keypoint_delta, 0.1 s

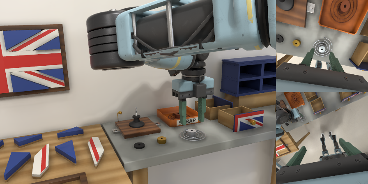R 351 -59 560, 0 100 0, 98 0 17, 110. L 152 261 676, 0 100 0, 94 0 33, 50. Camera 317, -1 25 97, 100 4 0

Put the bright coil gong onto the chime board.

R500500500 L500516500493500498507500502
